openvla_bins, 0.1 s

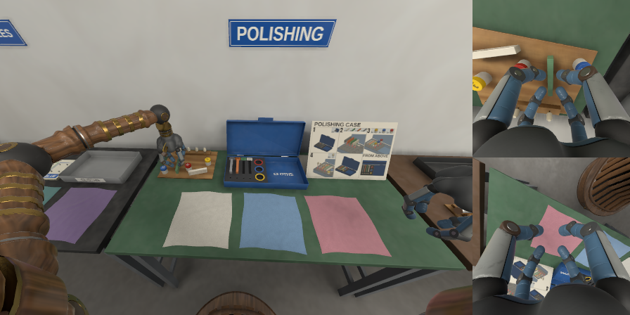R 541 172 444, 0 75 66, -93 -25 28, 50, tips 0 -35 179, 34 0 179, 0 34 179, -34 0 179. L -334 22 875, 0 75 66, -60 53 -60, 36, tips 0 28 179, 28 -1 179, 1 -28 179, -28 0 179. Base. Camera 1502, 0 -75 -66

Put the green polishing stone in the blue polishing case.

128 128 128 128 128 128 65 128 128 128 128 128 128 128 128 128 128 128 128 128 131 131 128 128 128 48 128 128 128 128 128 128 128 128 128 128 128 128 128 128 128
